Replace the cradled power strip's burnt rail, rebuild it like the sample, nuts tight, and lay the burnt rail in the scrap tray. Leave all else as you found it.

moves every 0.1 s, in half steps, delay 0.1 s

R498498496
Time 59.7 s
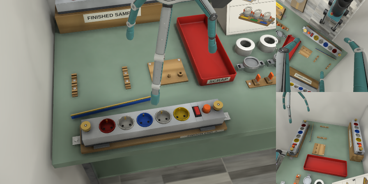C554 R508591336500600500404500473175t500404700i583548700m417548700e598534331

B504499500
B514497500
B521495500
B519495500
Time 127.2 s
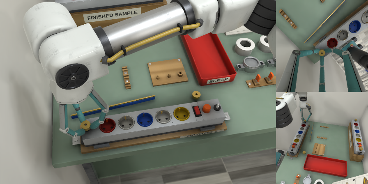C554 R462640328500600500561500420018t500484699i513508699m487508700e552566345

R498498498502360500500
R498498498500368500500i492492497e498516502
R498498498500406500500
R498498498500450500500
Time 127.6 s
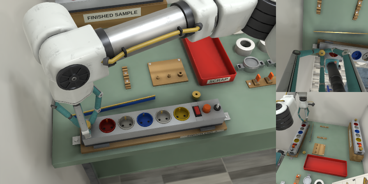C554 R462640328500600500599500488018t500485699i513508699m487508699e552569346

hold
hold
hold
hold
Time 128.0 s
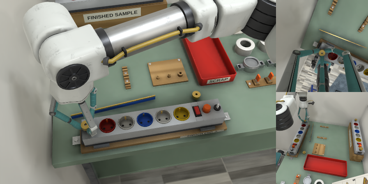C554 R462640328500600500599500510019t500485699i513509700m487508699e552569346

Rt500504498i496496498m505497498
R498498498500498500500t500499500i500500501m500500501
Ri501500500m499500500
R500498498500508500500t500498500i502500500m499501500
R500498498500546500500t500498500i502501499m499501499
R500498498500590500500t500497500i503501500m498501500
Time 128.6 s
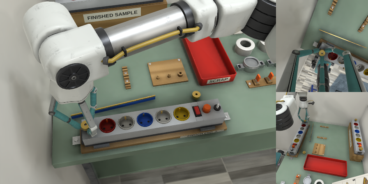C554 R462640329500600500600500508023t500483699i515510700m485509700e552569346

R498498496500620500500t500496500i504502500m496502500e500486498
R498498496500634500500i503501500m497501500
R498498498502636500500
R500498498500638500500e498482496
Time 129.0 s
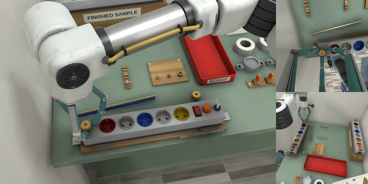C554 R462640329500600500576500435031t500478699i519511700m481511700e552566345

R500498498500638500500
R500498496500638500500
R500500496500638500500e500480496
R498500498500638500500
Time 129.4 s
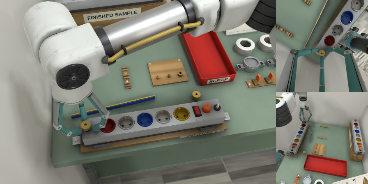C554 R462640328500600500516500401031t500478699i519511700m481511700e552564345

R498498498500640500500
R498498498500640500500e500476494
R498498498500638500500
R498498498500638500500e498472492
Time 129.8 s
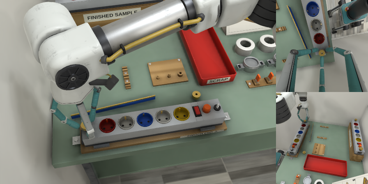C554 R462640329500600500439500421031t500478699i519511700m481511700e552560344

R500498496500638500500
R500498498500638500500
R500498498500638500500e495474490
R500498498500640500500
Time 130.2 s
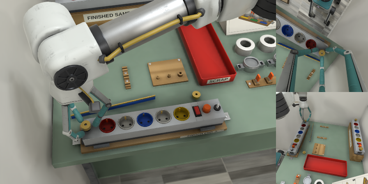C554 R462640328500600500401500489031t500478699i519511700m481511700e552555343

R498498498500640500500e495464486
R500500498500638500500
R498498498500638500500
R500496498500638500500e493466484
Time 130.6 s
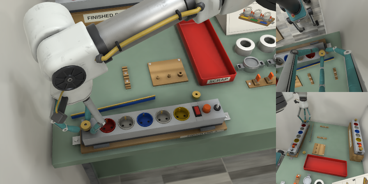C554 R462641329500600500424500565031t500478699i519511700m481511700e551549341

R498496496500638500500
R500498498502638500500e491460478
R498500498502638500500
R500500498500640500500e491458474
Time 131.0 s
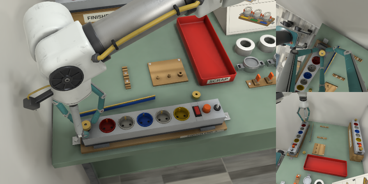C554 R462640328500600500495500600031t500478699i519511700m481511700e550543337

R500498498500640500500
R498498498500632502500
R498498498502592500500
R500498498502550500500
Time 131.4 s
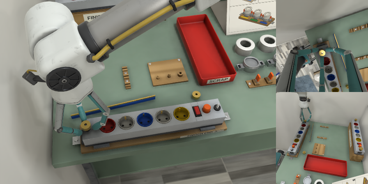C554 R462640329500600500568500574031t500478699i519511700m481511700e548536333

hold
hold
R498498498500500500500
R498498498
Rt500505500i495497500m504497500
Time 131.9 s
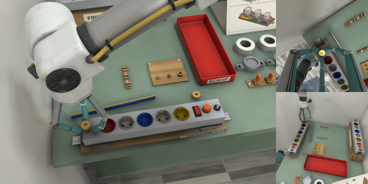C554 R462640329500600500577500564031t500478699i519511700m481511700e548534331

R500498496500498500500t500510500i491494500
Rt500505500i496497500m504497500
Rt500499500m505498500
R500500498500476500500t500499500m505497500e498510506
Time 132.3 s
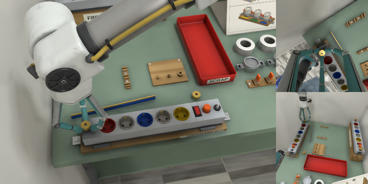C554 R462640328500600500577500564021t500484700i514508700m485509700e548534332

R500498498500434500500t500506499i493496498m504498499
R498498498500394500500t500510497i488493496m509495496e507538526
R498498498500372500500i489493496m509496496
R498498498500364500500i489491496m511495496e507546528
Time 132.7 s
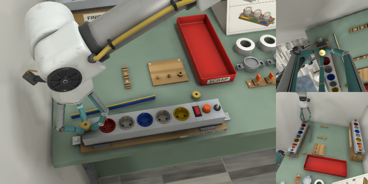C554 R462640328500600500553500585019t500485700i513509700m486507700e549537334

R498498498500362500500i490491496m511496496
R498498498500362500500e507544524
R500498498500362500500m512497496
R500498498500362500500e505540518
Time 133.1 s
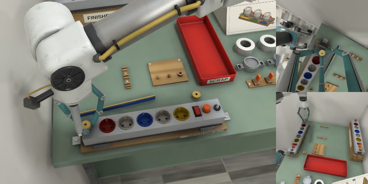C554 R462640329500600500477500597018t500485699i513509700m486506699e551544338

R498498498500362500500
R498498498500360500500e503534514
R498498498500360500500
R500498496502360500500
